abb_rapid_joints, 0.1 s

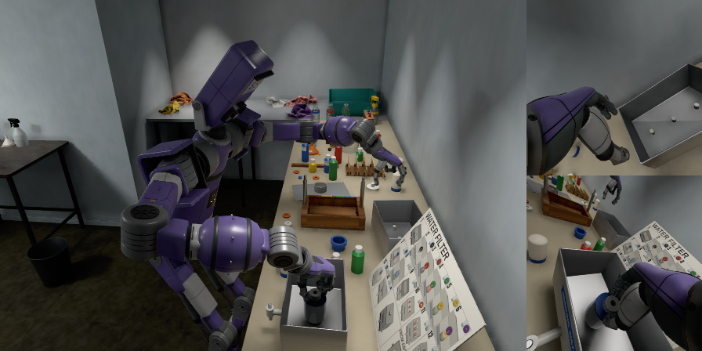R joints 128 71 -112 102 114 -48 -37, 496 -272 149, 0 0 -100, 56 83 0, 33, tips 15 22 125, 24 70 125, 6 71 126, -10 40 66. L joints 93 56 -57 96 49 -83 53, 599 327 191, 0 0 -100, -93 -36 0, 64, tips 15 -7 124, 24 -86 125, 6 -86 125, -10 -40 66. Torso joints 435. Base. Camera 689 -962 818, -38 82 -43, 92 40 -4
T_ROB_R: MoveAbsJ [128.5,71.4,-112.3,101.5,113.6,-47.5,-36.9], vmax, fine, tool0;
T_ROB_R: g_MoveTo 33.4;
T_ROB_R: Set_thumb [14.7,22.3,124.7];
T_ROB_R: Set_index [24.2,70.3,125.1];
T_ROB_R: Set_middle [6.5,71.1,125.6];
T_ROB_R: Set_ring [-10.3,40.3,66.1];
T_ROB_L: MoveAbsJ [92.7,56.1,-56.6,95.6,48.7,-82.9,53.3], vmax, fine, tool0;
T_ROB_L: g_MoveTo 64.0;
T_ROB_L: Set_thumb [15.1,-7.1,124.2];
T_ROB_L: Set_index [24.0,-85.9,125.1];
T_ROB_L: Set_middle [6.2,-86.2,125.2];
T_ROB_L: Set_ring [-10.0,-40.5,66.2];
Set_torso [434.7];
Set_base [0.0,0.0,0.0];

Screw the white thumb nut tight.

T_ROB_R: MoveAbsJ [124.4,64.4,-108.3,88.8,128.9,-62.6,-69.2], vmax, fine, tool0;
T_ROB_R: g_MoveTo 33.1;
T_ROB_R: Set_thumb [14.6,22.5,124.7];
T_ROB_R: Set_index [24.2,70.1,125.0];
T_ROB_R: Set_middle [6.5,71.0,125.6];
T_ROB_R: Set_ring [-10.3,40.5,65.5];
T_ROB_L: MoveAbsJ [92.8,56.0,-56.6,95.5,48.8,-83.0,53.2], vmax, fine, tool0;
T_ROB_L: g_MoveTo 64.1;
T_ROB_L: Set_thumb [15.1,-6.6,124.3];
T_ROB_L: Set_index [24.0,-86.1,125.1];
T_ROB_L: Set_middle [6.2,-86.4,125.2];
T_ROB_L: Set_ring [-10.0,-40.5,65.9];
Set_base [-0.1,0.0,0.0];
